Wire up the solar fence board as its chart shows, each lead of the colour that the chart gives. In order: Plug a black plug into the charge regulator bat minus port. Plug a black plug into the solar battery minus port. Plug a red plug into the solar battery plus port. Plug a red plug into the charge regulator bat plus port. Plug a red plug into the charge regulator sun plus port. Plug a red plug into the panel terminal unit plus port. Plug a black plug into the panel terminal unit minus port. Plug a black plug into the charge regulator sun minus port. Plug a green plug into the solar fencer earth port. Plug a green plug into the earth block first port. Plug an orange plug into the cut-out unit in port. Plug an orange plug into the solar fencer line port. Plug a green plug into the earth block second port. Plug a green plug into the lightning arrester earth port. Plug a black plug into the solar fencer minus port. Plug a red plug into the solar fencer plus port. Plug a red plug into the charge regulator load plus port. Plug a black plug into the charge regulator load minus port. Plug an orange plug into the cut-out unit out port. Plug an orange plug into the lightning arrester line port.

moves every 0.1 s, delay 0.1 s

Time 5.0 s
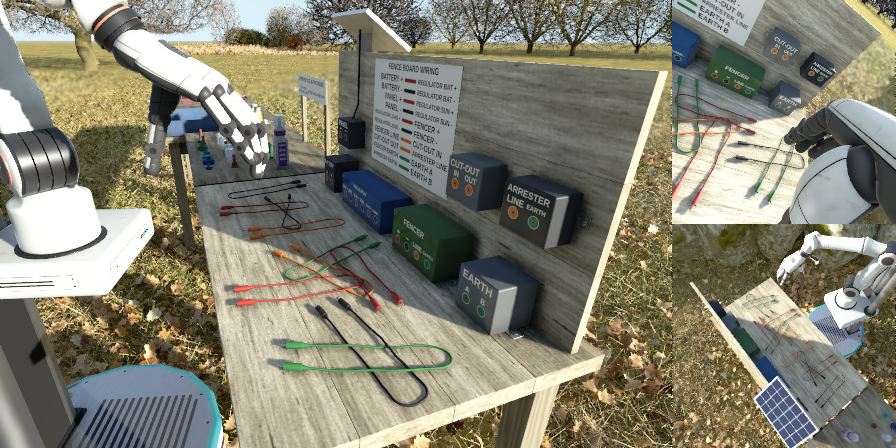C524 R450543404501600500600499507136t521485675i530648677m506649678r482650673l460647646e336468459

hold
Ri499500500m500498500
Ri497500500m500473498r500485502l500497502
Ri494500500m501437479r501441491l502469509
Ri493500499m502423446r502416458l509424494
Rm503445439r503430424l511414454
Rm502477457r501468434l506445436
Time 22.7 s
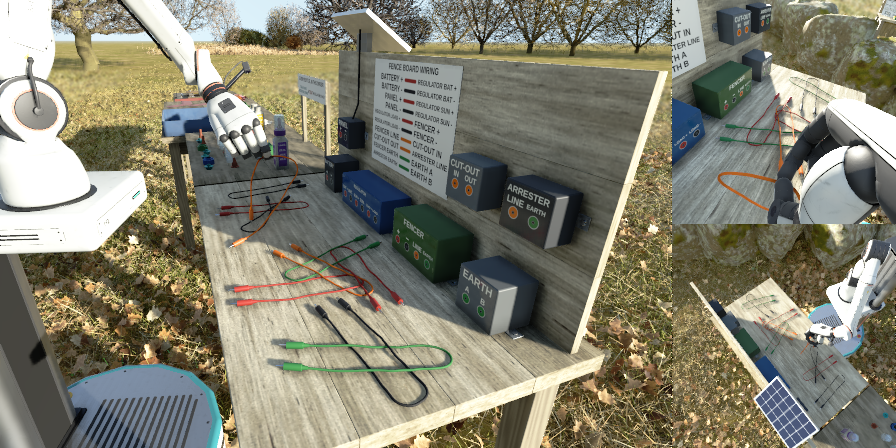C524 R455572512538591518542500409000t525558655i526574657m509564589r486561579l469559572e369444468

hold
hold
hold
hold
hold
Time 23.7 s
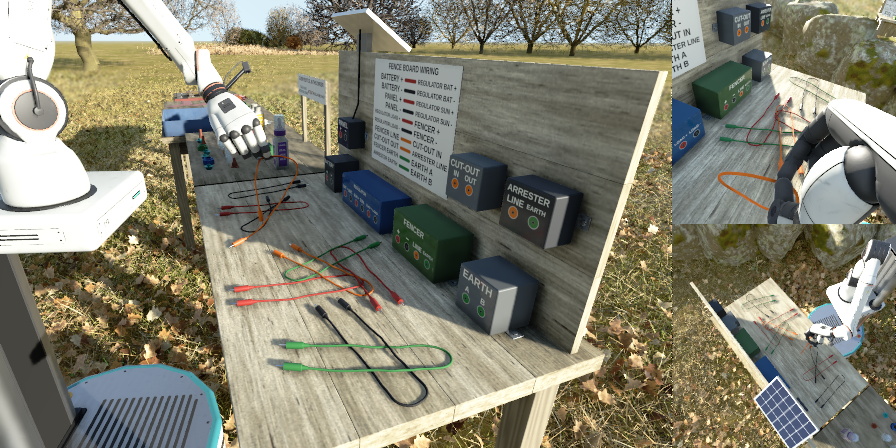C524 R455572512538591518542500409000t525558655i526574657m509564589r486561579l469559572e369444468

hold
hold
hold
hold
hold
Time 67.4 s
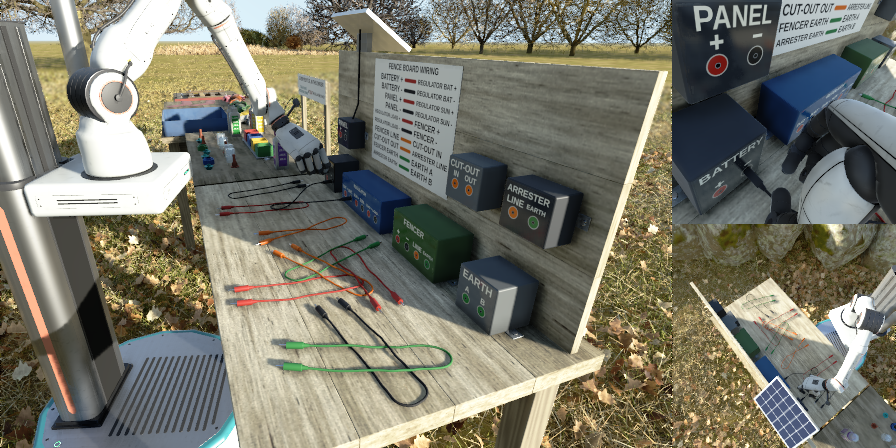C524 R484605586522594527573503432008t524545654i525588657m509562605r486557594l470555584e404464540

R486494490501482500500
R487495490501482500500
R487495490501483499500
R487496491501483499500
R488496491501484500500
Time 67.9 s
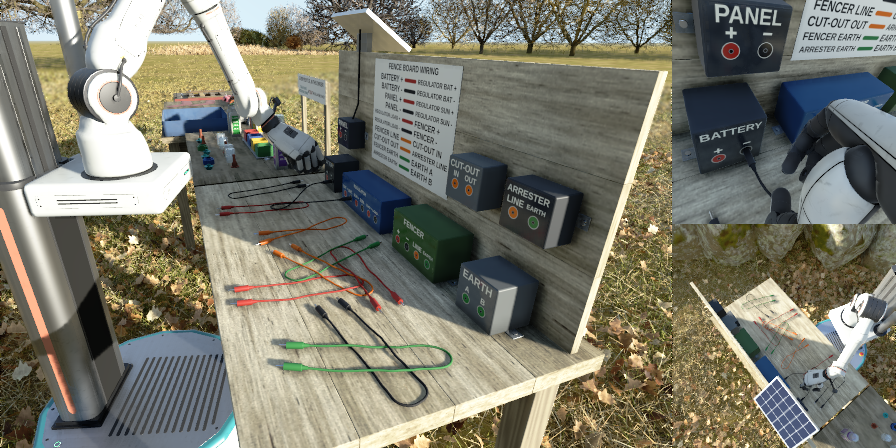C524 R476602582513593534592502460008t524545654i525588657m509562605r486557594l470555584e400456530

R488497492501484500500
R489497492501485500500
R490498492500486500500
R490498492500487500500
R491498493501487500500
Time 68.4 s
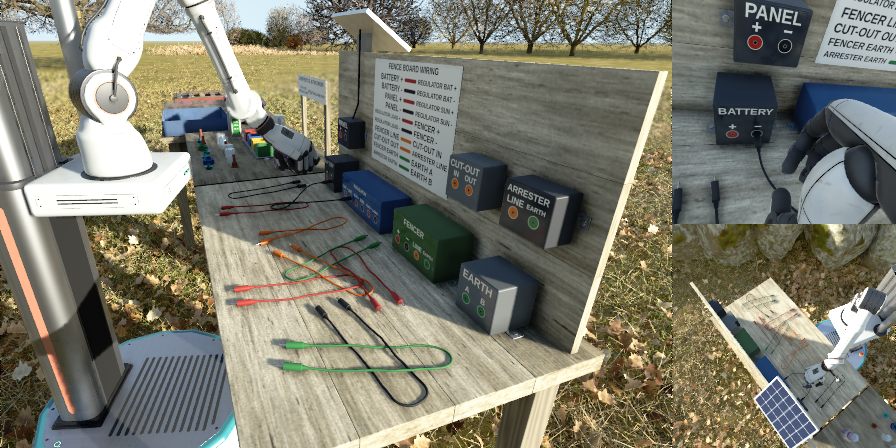C524 R470601578503593536599502488008t524545654i525588657m509562605r486557594l470555584e399451522

R490498493501487500500
R491498493501487500500
R491498493501487500500
R491499493501487500500
R490499493501486500500
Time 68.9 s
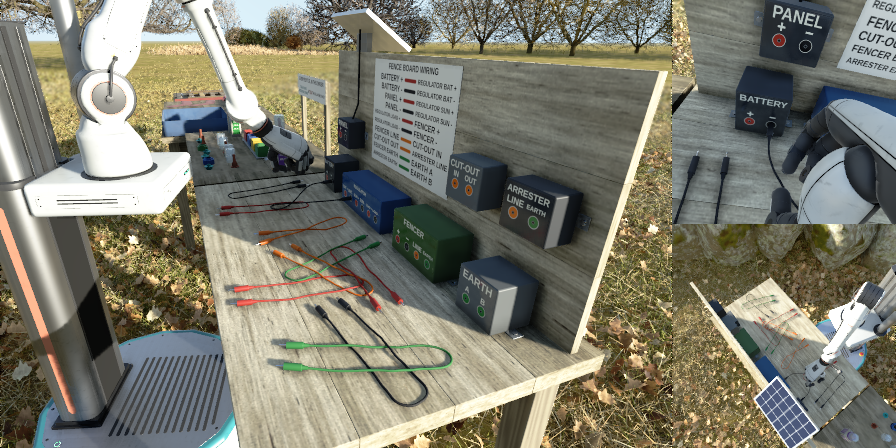C524 R464601575494593536599501513008t524545654i525588657m509562605r486557594l470555584e399450516

R492499495501490501500
R496499497501495501500
hold
R500499499500500500500
hold
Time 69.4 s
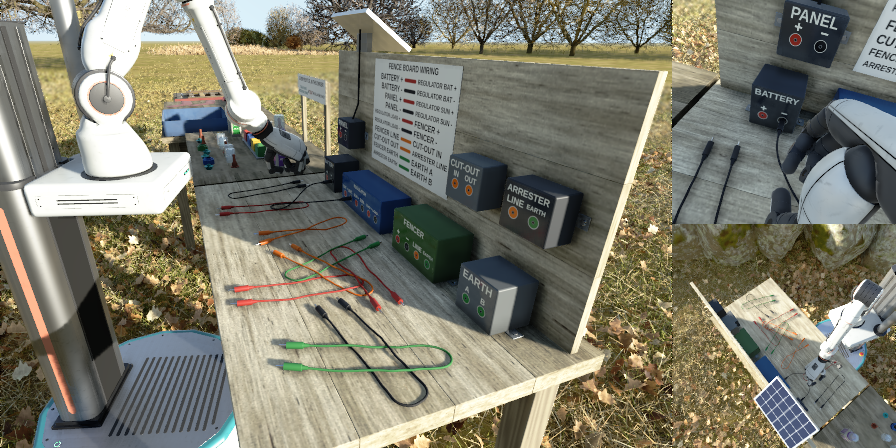C524 R461601573489593536597502525008t524545654i525588657m509562605r486557594l470555584e400449513

hold
R495499496501494500500
R490500493501487500500
R488500492501484500500
R487500492501483500500
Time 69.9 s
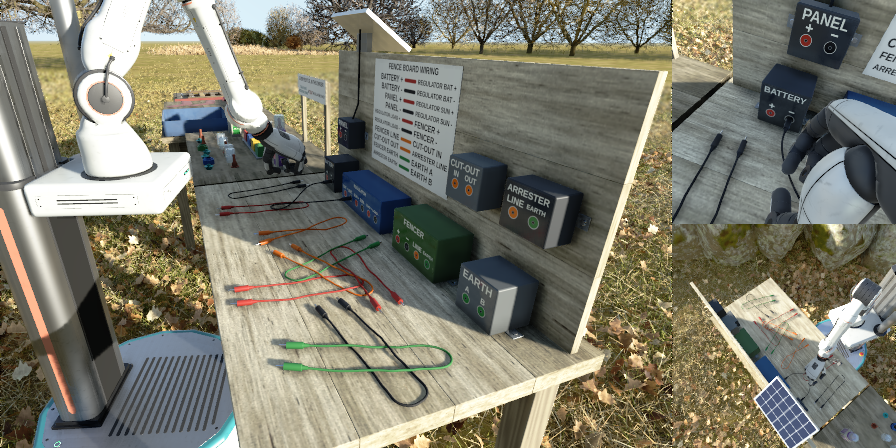C524 R459601572485593535593501536008t524545654i525588657m509562605r486557594l470555584e401449512

R486501491501482500500
R486501491501482501500
R486501491501481501500
R486502491501481501500
R486503491501481501500
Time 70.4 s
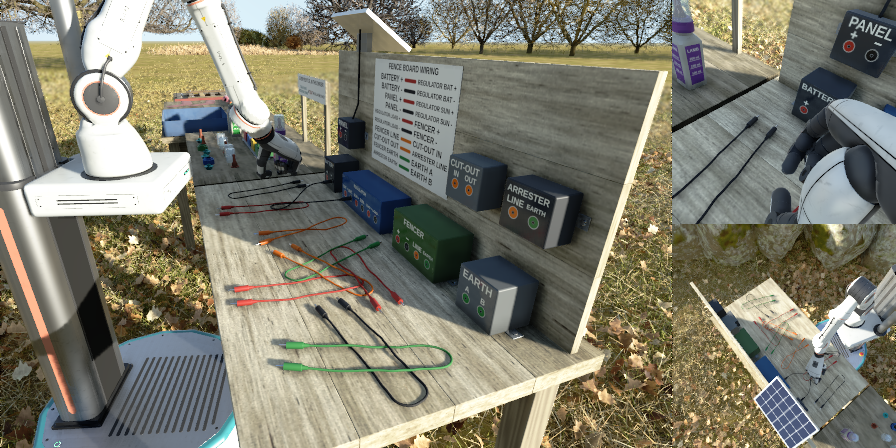C524 R451601567474592529575501566008t524545654i525588657m509562605r486557594l470555584e405450508

R487502491500481501500
R487502491500482501500
R486503492501482501500
R486504492501481501500
R486504492501481502500
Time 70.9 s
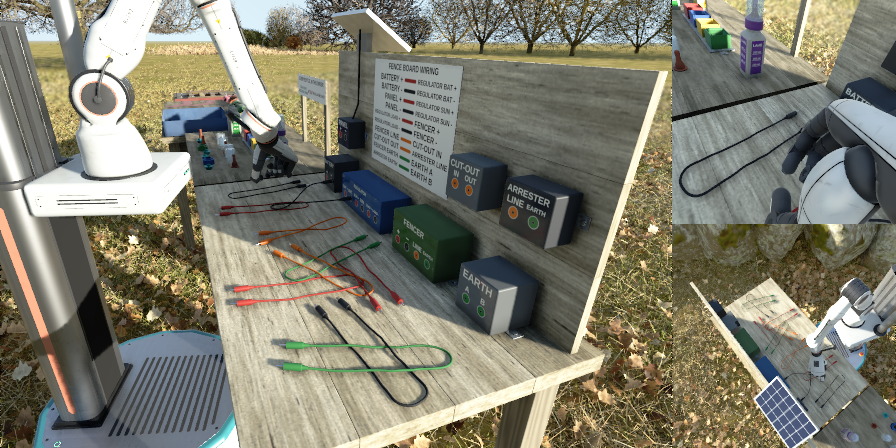C524 R443603563465592519548500588008t524545654i525588657m509562605r486557594l470555584e410452506

R486504492500482502500
R487504493500482501500
R487505493501482501500
R487506493501482501500
R487506493500482501500
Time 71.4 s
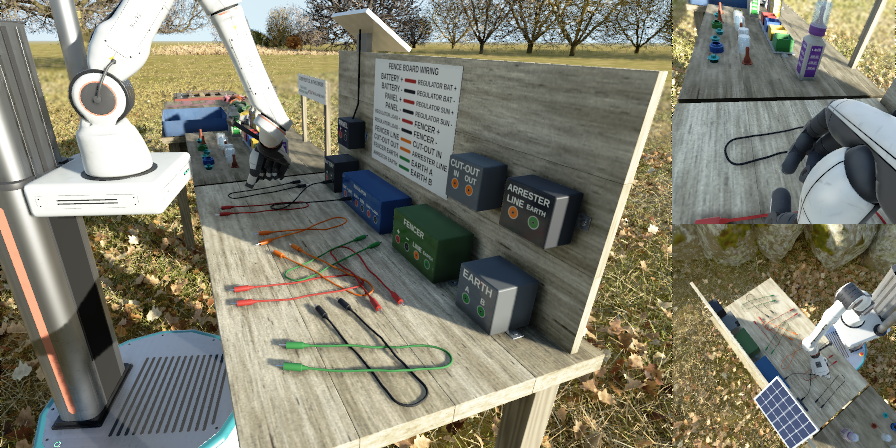C524 R435606558459591506515500599008t524545654i525588657m509562605r486557594l470555584e417456507

R486506494500482501500
R487507494500482501500
R487508494500482501500
R491507496500486500500
R494506497500490500500
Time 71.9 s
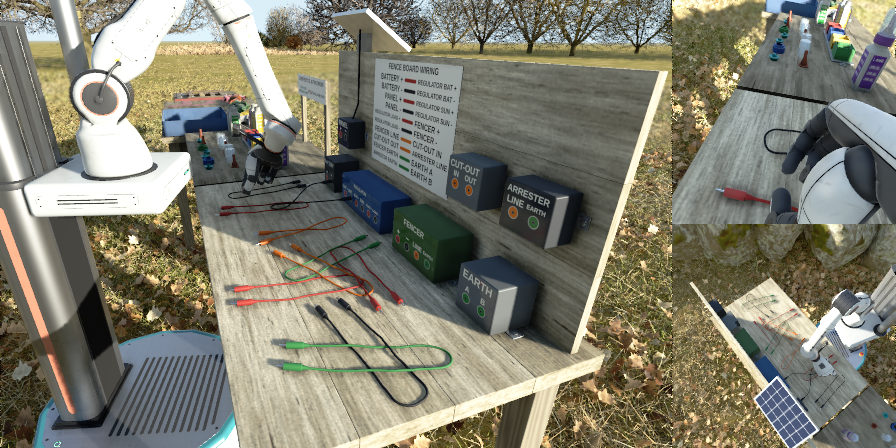C524 R428611554459591492481500598008t524545654i525588657m509562605r486557594l470555584e422461512

R496502498
R498500499500499500500
hold
hold
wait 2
R491503496
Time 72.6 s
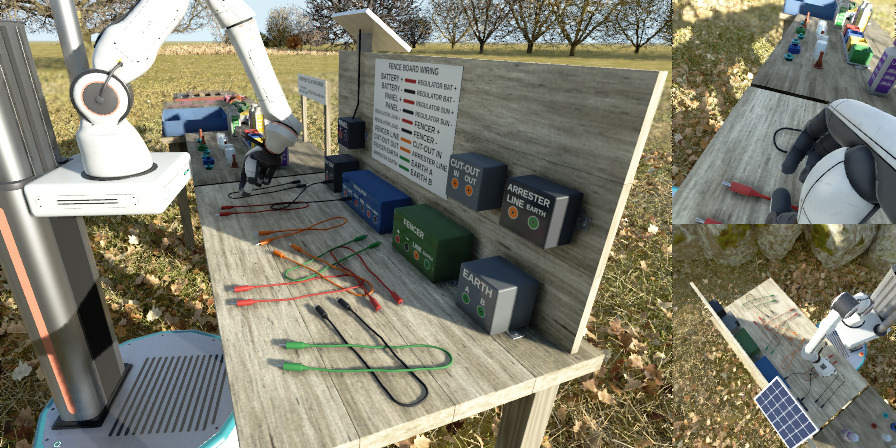C524 R427612554459591489475500597008t524545654i525588657m509562605r486557594l470555584e423463514

R482507492500502500500
R475511490500503500500
R474514489500503500500
R480516491501502500500
R489516494
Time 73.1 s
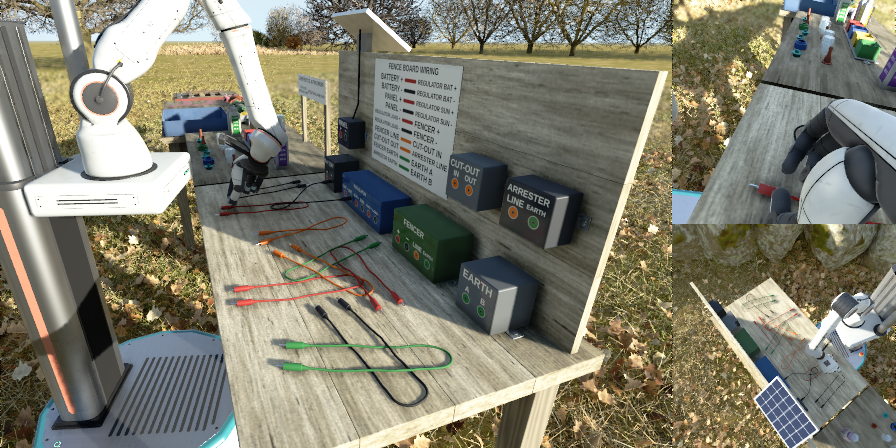C524 R416618550458590491478500598008t524545654i525588657m509562605r486557594l470555584e423463513

R495514497500501500500
R498510499
R499506499
R499505499
hold
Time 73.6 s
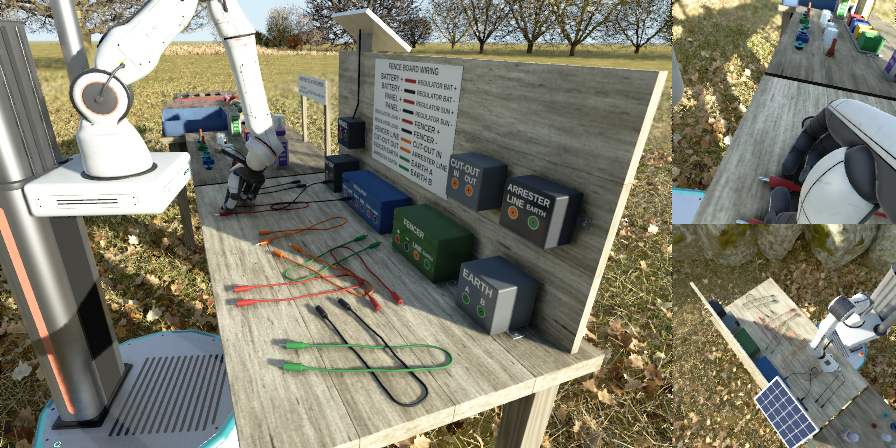C524 R415623549459591490480501598008t525546654i525588657m509562605r486557594l470555584e427467514

hold
R498504498t498499501
hold
Rt498502501i500497500
R498502499t498505501i500495500
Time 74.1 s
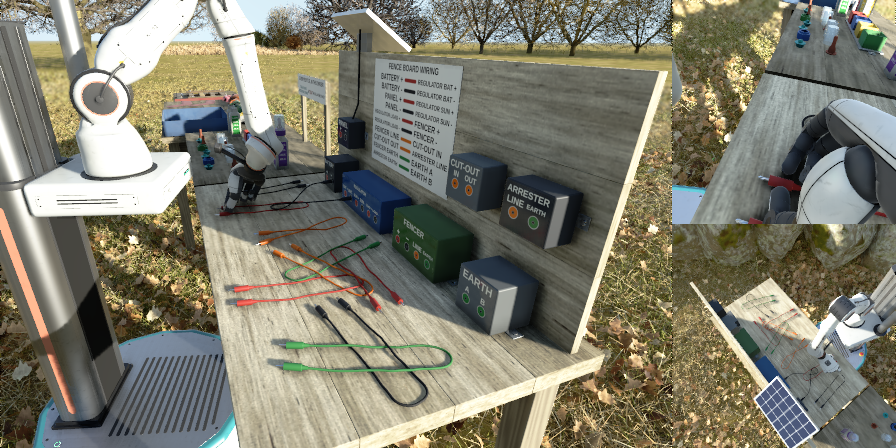C524 R415623549459591489480502598008t526546654i525588657m509562605r486557594l470555584e427467515

R498501499i500495500
Rt499504500i501494500
Rt499503500i501494500
Rt499503500i501494500
Rt498503500i500494500
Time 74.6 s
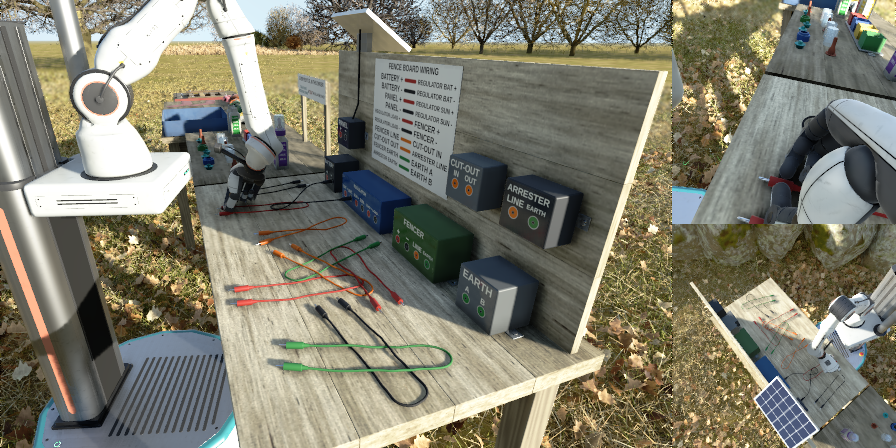C524 R415623550459591490480502598000t526552655i526580657m509562605r486557594l470555584e427467515

Rt499499500i500499499
R499502498t499501498i500497497m500500499r500500499l500500499
R499501498t500506496i502493495m500500496r500500496l500501497
R499499498t501515493i503485492m500499495l501500496
R499497499t502523487i504478486m500500495r500500496l501501496
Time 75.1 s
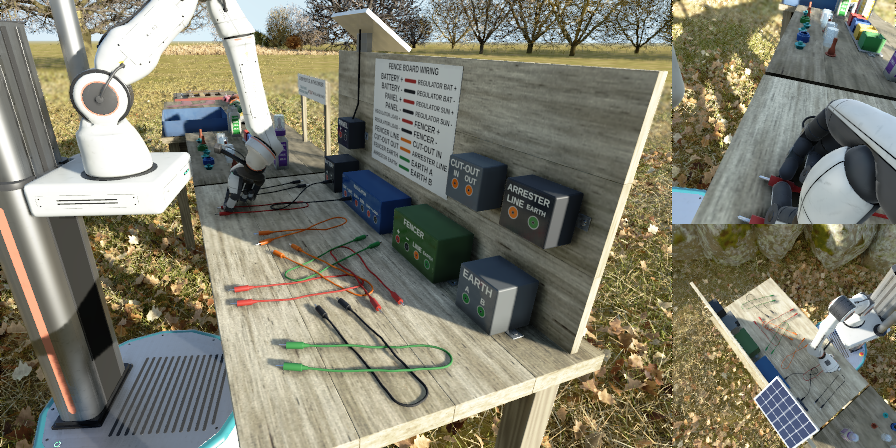C524 R414623549459591490480501598000t526552654i527579656m509562603r486557591l470556582e427467515

R499492499t502524486i504477485m500500495r500500496l501501496
R499486497501502500500t502523487i503478486m500500496r500500496
R498478491499508500500t502519490i503482489m500500496r500501496l501501497
R498474486498514500500t501514493i502486492m500500496r500501496l500501497
R500473481498517500500t502515492m500500496r500501496l500501497
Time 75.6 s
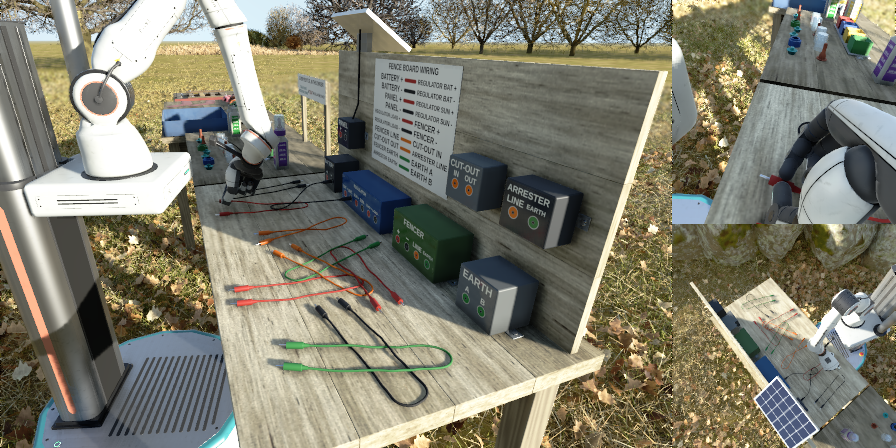C524 R414615547458591494488502599000t525552655i526578657m509562596r486557585l470557577e422462511

R505475481497517500500t502518491i503483491m500500496r499501496l500501497
R513478488497517500500t502521489i504481489m500501496r499501497l500501497
R519483497497518500500t503523487i503479487r499502497
R522489506497518501500t504525485i501476483m500502498l500501499
R523495513497518501500r500502499
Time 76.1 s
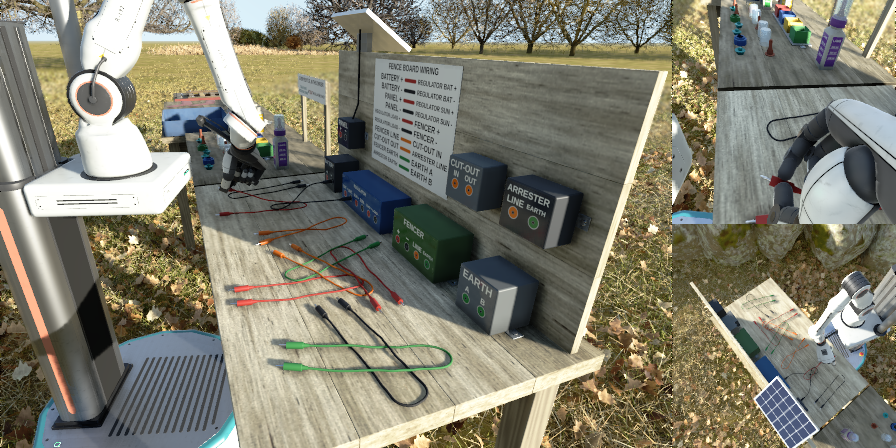C524 R420604542458591504522506597000t523553655i526578658m509563590r486559580l469559572e408450499

R521499516498518501500r500502499
R519500517498518500500
R518501517498518500500
R517501516499518499500
R516501516499519499500
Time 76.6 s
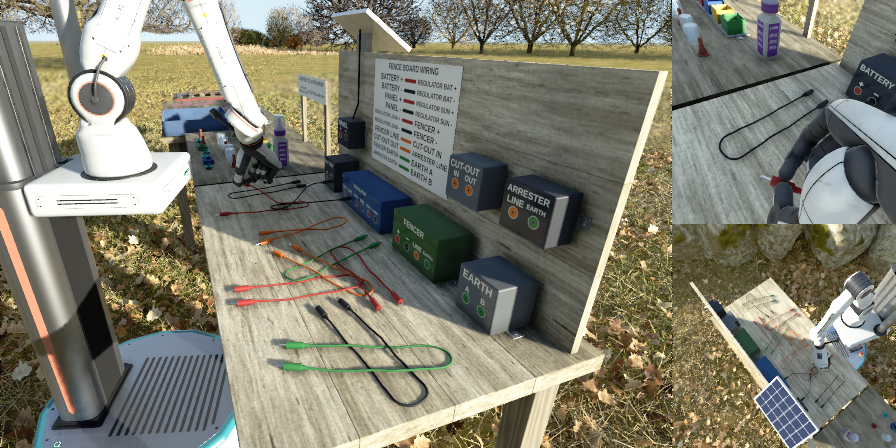C524 R432604552459590515553511584000t523553655i526578658m509564589r486561579l469560572e406449501

R515502516499519500500
R515502517499518500500
R514502516499518499500
R513502515500519499500
R512502515500519499500
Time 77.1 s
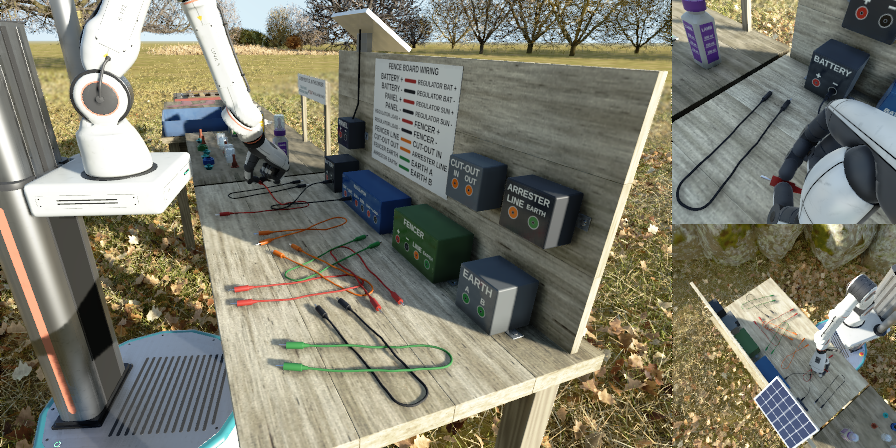C524 R441605561465590526579513560000t523553655i526578658m509564589r486561579l469560572e404449506

R511503514500518499500t506526485
R510503513500517499500
R510502512500517499500
R508502510499514499500
R503501505499508499500
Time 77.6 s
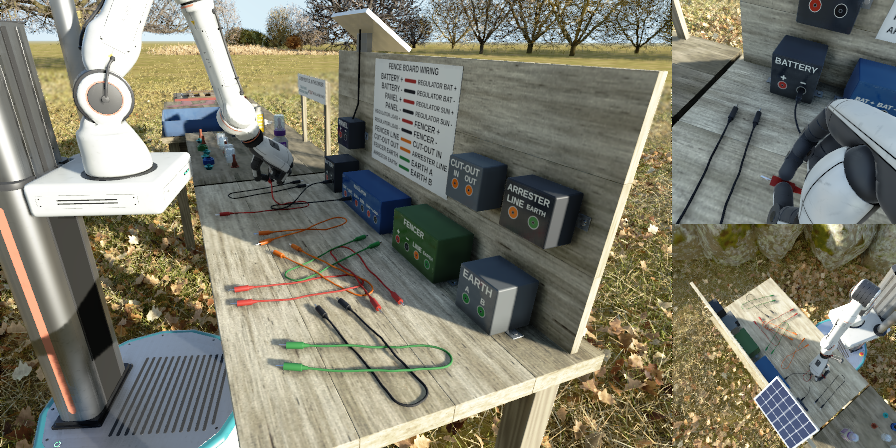C524 R448606569476590536594513531000t524553655i526578658m509564589r486561579l469560572e402450512

R500500501500502499500
Rt506523487i505478485m500500499
Rt506519489i504482488m500501498r500501498l500501499
Rt505515492i503486491m500501497l500501498
Rt504512494i502488493m500501499l500500499
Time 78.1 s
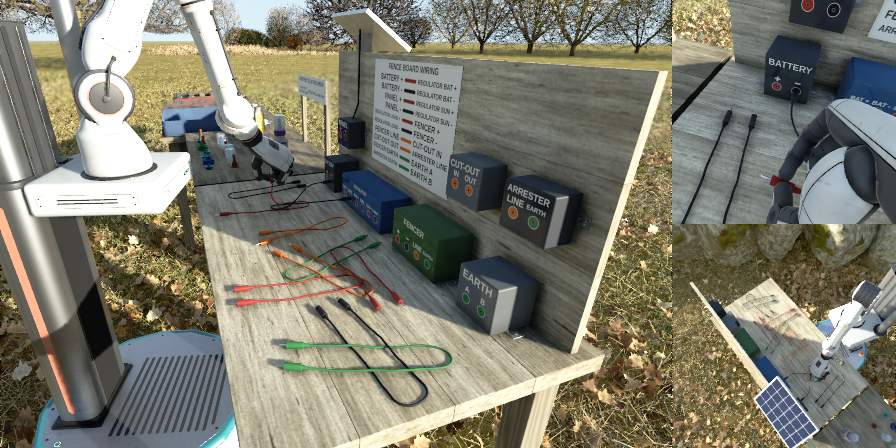C524 R448607570478590537595513527000t525553655i526578658m509564588r486561578l468560572e402450514

R500500499m500500501r499500500
Rl501499501
hold
hold
R503500504500506500500
R507501508500512499500
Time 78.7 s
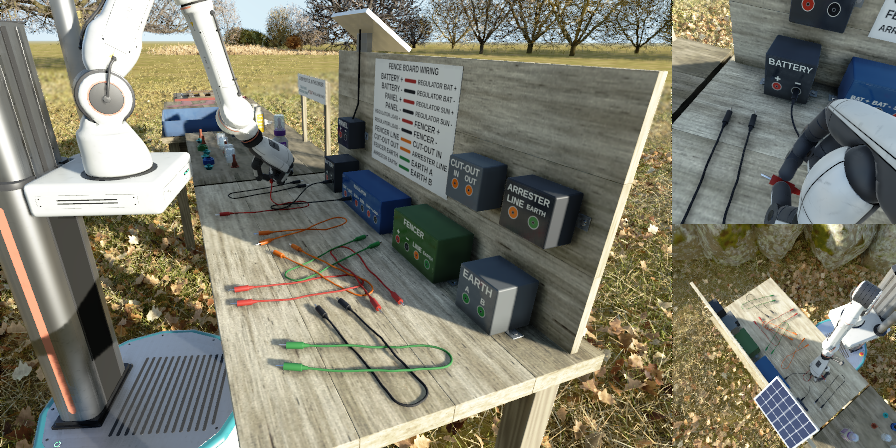C524 R449607570478590537595513527000t526552655i526578657m509565588r485561578l468560571e402450514

R508502510500515499500t502514493m500499501r500500501l501500501
R507502510500515499500t502517491i503485491
R507502510500514498500t503519490i504483490
R507502509500514498500t503521488i504481488
R507502509500514498500t504524486i505479486
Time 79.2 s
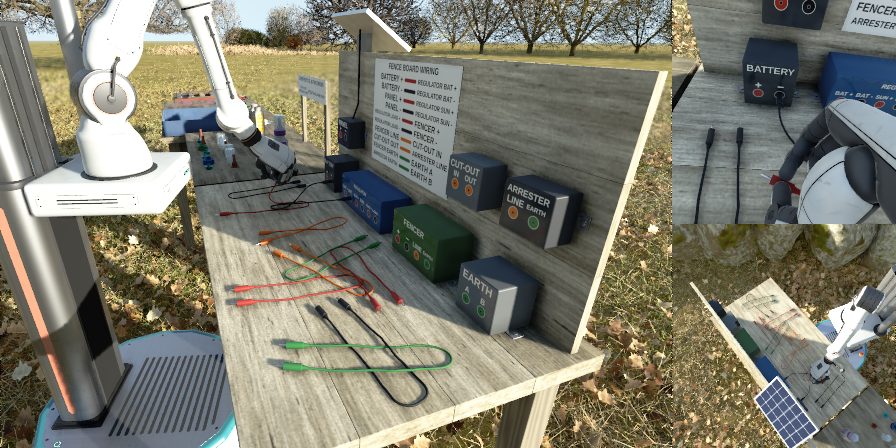C524 R453608576489590541599511502000t526552655i526578657m509564589r485561580l469560572e400452521

R507501509499514498500t504526485i505477484
R507502509499515498500
R506502510500515498500
R507502510499515498500i505476484
R507502510499516498500
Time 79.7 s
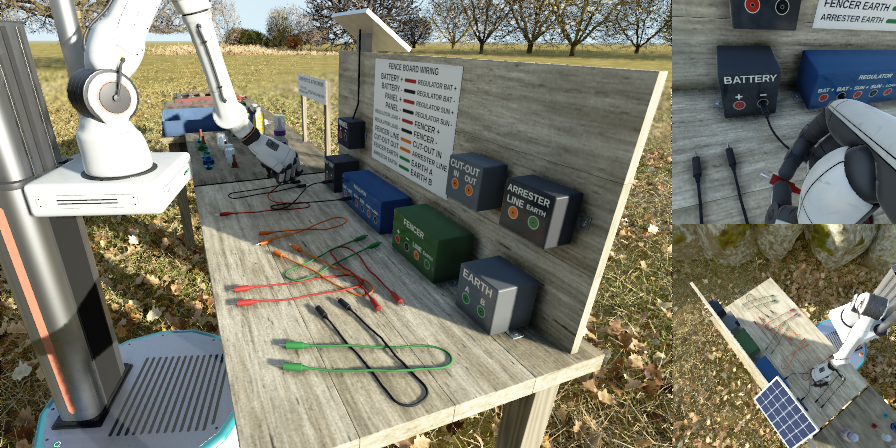C524 R458610581503591542596509475000t526553655i526578657m509564589r485561580l469560572e398454529

R507502510499517497500
R507502510498517497500
R508503510498518497500
R508503510498518497500
R507503510498518497500
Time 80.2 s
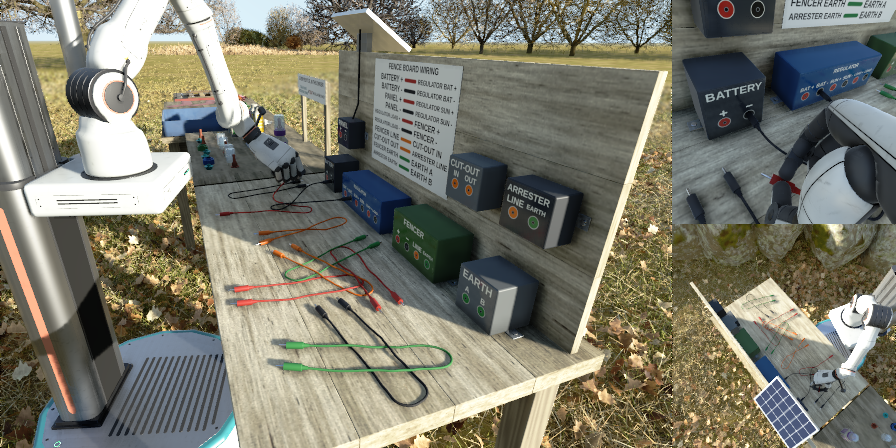C524 R463611587519591536584504446000t526553655i526578657m509564589r485561580l469560572e397460540

R507503510498518497500
R508503509498518498500
R508503510497518498500
R507503509497518498500
R507503509497518498500
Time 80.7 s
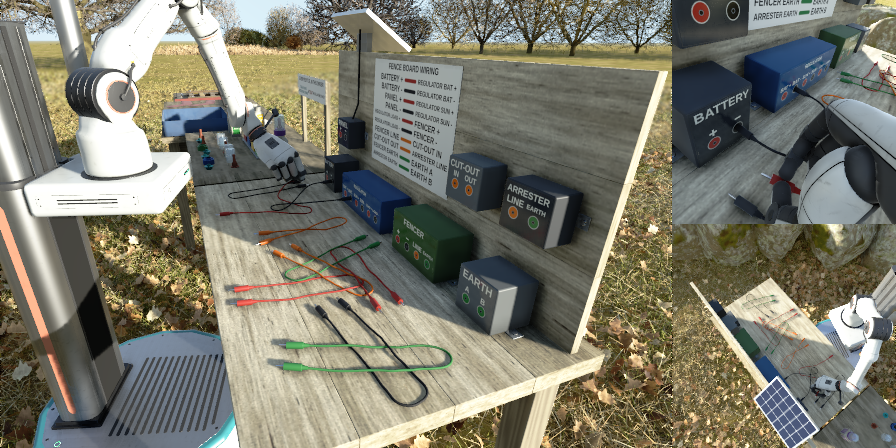C524 R468613592534591522560497420000t526553655i526578657m509564589r485561580l469560572e397470551

R508503508497518498500
R508504507497517498500
R506504505497514499500
R504502503498510499500
hold
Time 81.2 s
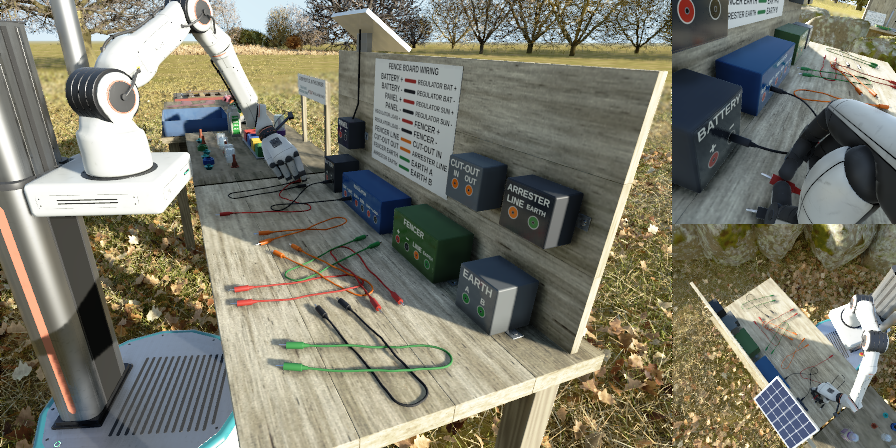C524 R472616595541591504532490406000t526553655i526578657m509564589r485561580l469560572e401484561

R501500499500501500500
Rt504524486i505478485r500500499
Rt503520489i504482489m500501499r500501498l500500499
Rt502515492i503486492m500501497r500501497l500501498
R501499500t502512494i502489494m500501498r500501498
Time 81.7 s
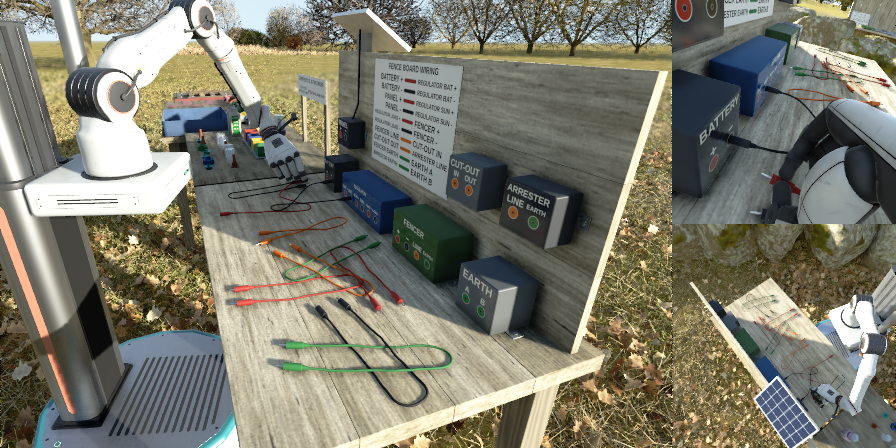C524 R473616595541591502528489405000t526553655i526578657m509564588r486562579l468560572e402486562

R506499502500498502500m501500500l501500500
R512499504499496504500m500500502r500500501l501499501
R515499505498495504500
R516500505498495504500
R517499505t502514493i502488493m500499501l501500501
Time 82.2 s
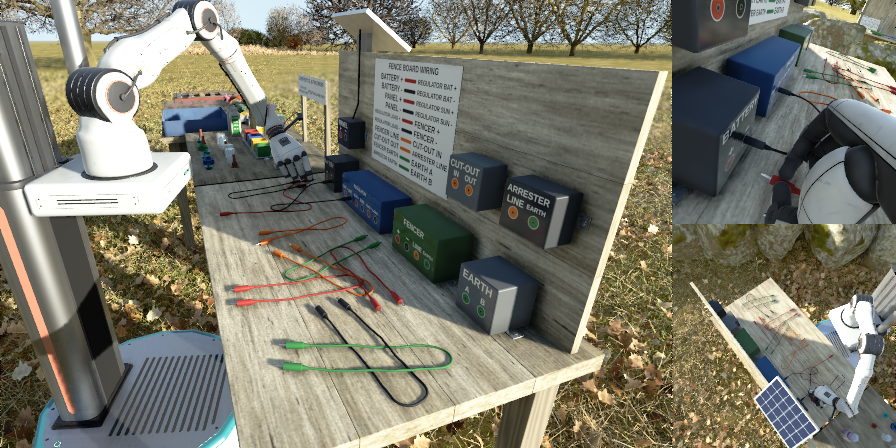C524 R478617597536593502534489407000t526553655i526578657m509565588r486562578l468560571e404488561

R517499505t502512493i502489493
R514499505
R511499504
R507499502i502489494
R505499501
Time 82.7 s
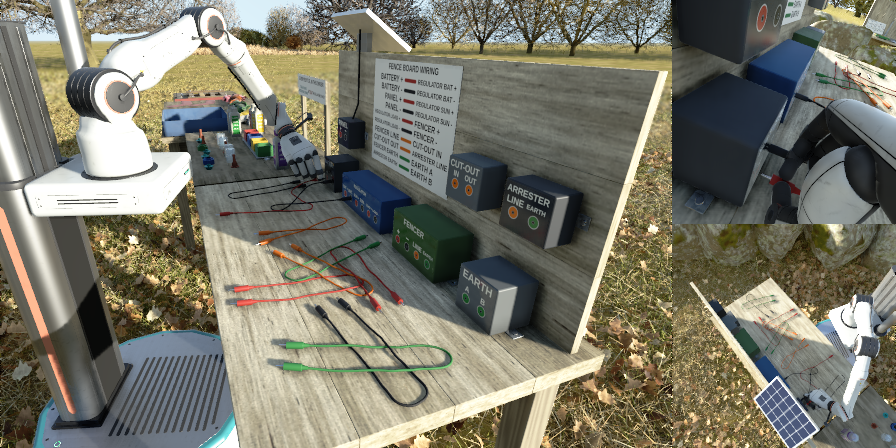C524 R486617600534594502535489407000t526552655i526578657m509564589r486562579l469560572e408492562

R504498501
R503498501
R502499500t503515492i503487492
Rt502513494i502489494
Rt502515492i502487492
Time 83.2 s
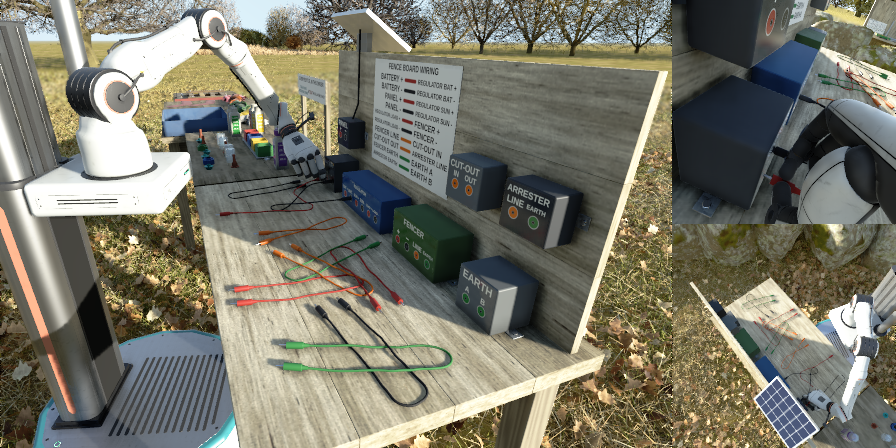C524 R488617601535594502535489407000t526552655i526578657m509564589r486562579l469560572e409493562

Rt503518491i503484491
Rt503521488i504481488
R500498499500499500500t503524487i504479487
R501497499501498500500t503525485i502476483
R501498499501498500500t504524486i503477485
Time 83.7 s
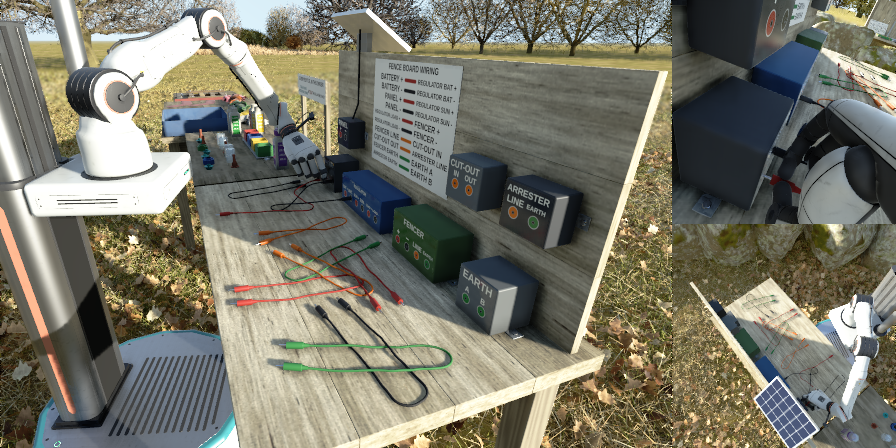C524 R488616601535594503536489407000t525553655i527578658m509564589r486562579l469560572e409493561

R502498499t504520489i503481488m500501498l500500499
R504498500t504517491i503484490
R506498501t504519489i503481488m500500499
R508498502t505522488i501478486m500500501l501500501
R507498503t507524486i499476483
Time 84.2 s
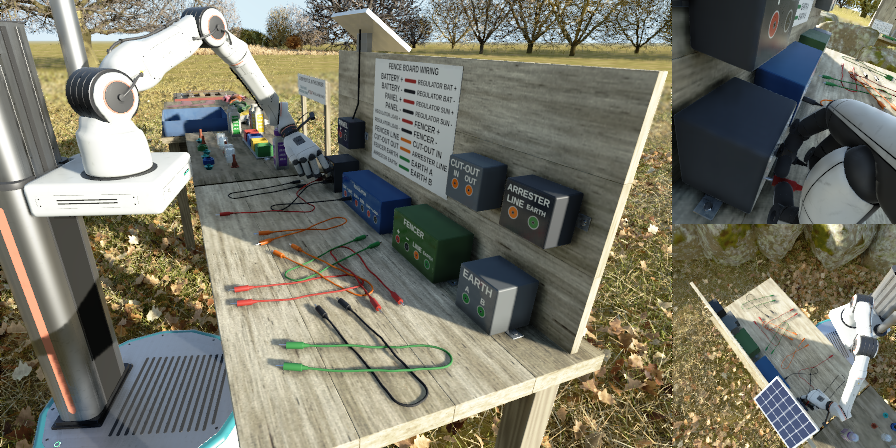C524 R489616601535594504538490408000t523553655i530578658m509564587r486562578l468560571e409492561

Rt507525485m500500501
hold
Ri505477485
hold
hold
R501499498
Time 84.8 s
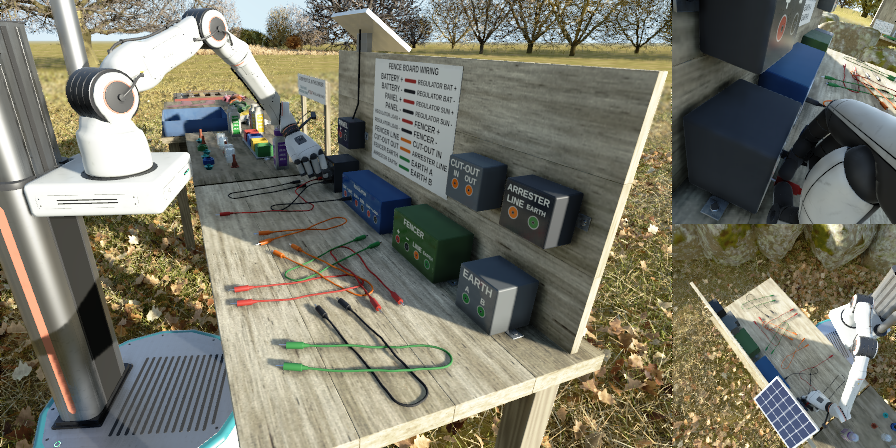C524 R490616602535594504538490408000t524553655i526578657m509564588r486562579l468560572e410493561

R499499498
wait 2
Rt506521488i504481488
Rt502508496i501492496
Rt500499500i500501500
hold
Rt500498500i500502500
Rt501498500i500503500
hold
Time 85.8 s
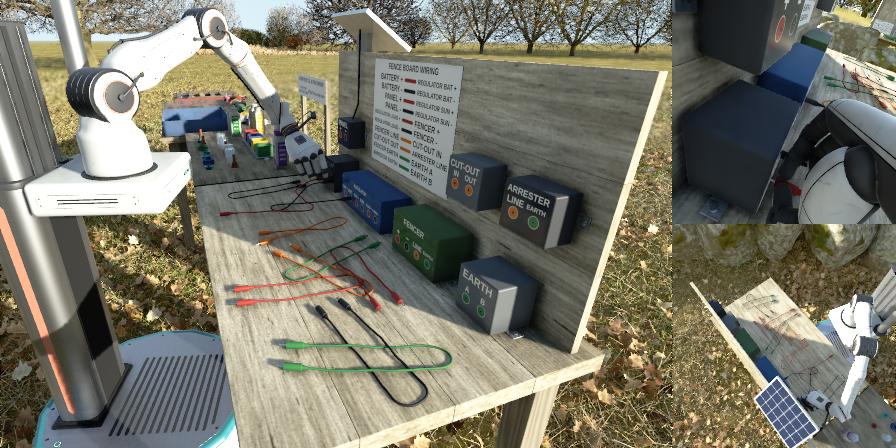C524 R490616601535594504538490408000t524551655i526579657m509564589r486562579l468560572e410493561

Rt500498500
hold
Ri500501500
Rt500501500
R497500498500500499500t500502500i499502500
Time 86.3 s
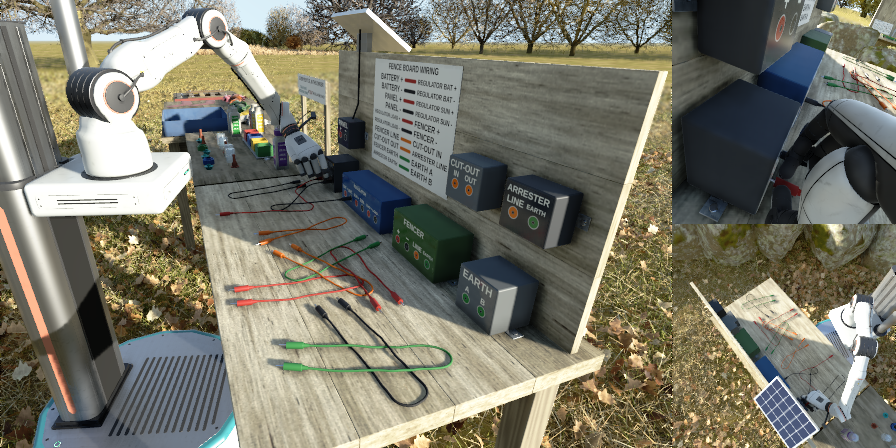C524 R490616601535594504538490408003t524549655i526581657m509564589r486562579l468560572e410493561

R495500498501500497500i499502501
R494499497502500497500
R494499497502499497500
R494500497501499497500t500501500
R494500497501500497500
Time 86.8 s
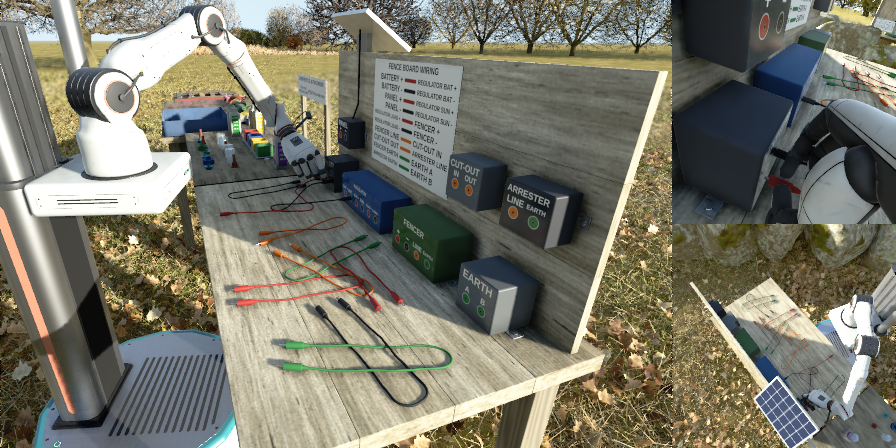C524 R488616601539592506538489408002t525550655i525582658m509564589r486562579l468560572e408491561

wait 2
R500499499t499500500r501500500l499500500
Ri501500500
R499499499r499500500l501500500
R497500498i501499500r499500500l501500500
R496501497i500499500
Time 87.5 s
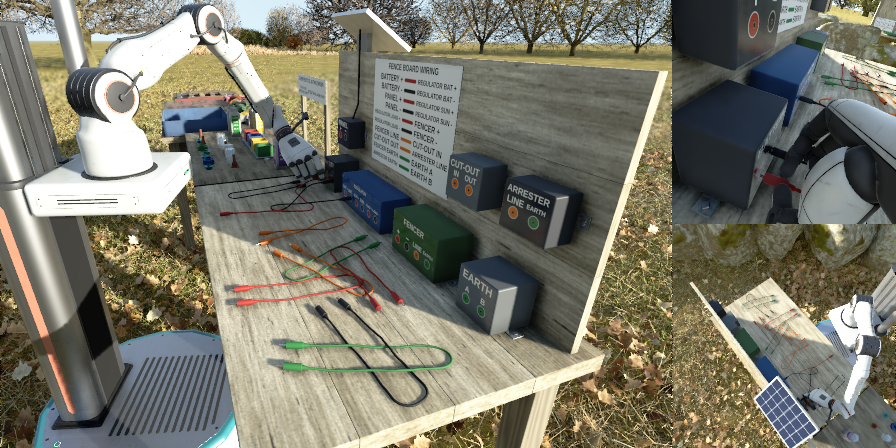C524 R487616600541591506537489408002t524551655i526582658m509564589r486562579l468560572e407490561

R497501498
hold
R499499499
Rt500501500
Ri500496499m500498516r500495515l502496513
Ri500494499m500498517
